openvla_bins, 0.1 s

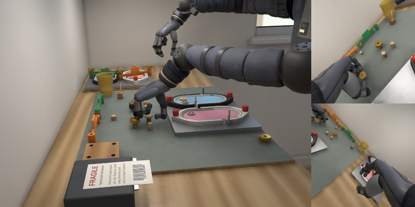R 47 -214 1250, 3 94 33, -94 14 -32, 34, tips 15 22 124, 24 71 126, 6 71 125, -10 40 66, -22 39 60. L -21 48 875, -1 94 34, 99 7 -15, 19, tips 17 -23 106, 17 -71 108, 6 -43 74, -10 -41 66, -21 -39 59. Base. Camera 360, -3 -94 -33

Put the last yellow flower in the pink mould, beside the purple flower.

128 128 128 128 128 128 89 128 128 128 128 128 128 128 128 128 128 128 128 128 128 128 128 128 128 128 128 128 33 128 126 128 128 130 128 128 128 128 128 128 128 128 128 128 128 128 128
